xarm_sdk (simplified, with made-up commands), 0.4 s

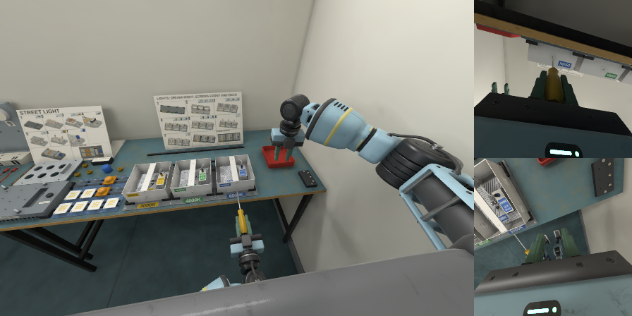R 557 -257 214, -1 1 -100, -16 -99 -1, 33. L 406 -72 44, 100 0 0, 0 100 -2, 25. Base. Head -8 42. Camera 111 -12 639, 74 -10 -67, -14 -99 0
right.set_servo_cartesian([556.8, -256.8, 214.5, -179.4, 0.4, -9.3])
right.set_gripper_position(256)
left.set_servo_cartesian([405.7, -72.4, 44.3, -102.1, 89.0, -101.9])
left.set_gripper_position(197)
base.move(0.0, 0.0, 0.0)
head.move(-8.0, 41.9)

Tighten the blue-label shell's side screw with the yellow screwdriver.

right.set_servo_cartesian([556.6, -256.9, 214.6, -179.4, 0.4, -9.3])
left.set_servo_cartesian([405.9, -72.1, 44.4, -89.7, 42.6, -90.1])
left.set_gripper_position(3)
base.move(0.2, 0.1, 0.0)
head.move(-8.1, 41.8)
